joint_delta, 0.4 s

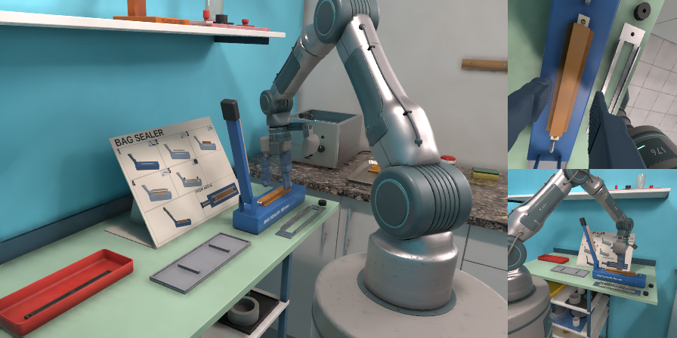R joints -22 36 95 -7 57 -123, 549 182 102, -10 -15 -98, -51 -84 18, 53. Torso joints 245. Base. Camera -635 306 514, 96 -2 -30, -1 -100 4

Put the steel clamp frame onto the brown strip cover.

R564421645532383425499 B500500500
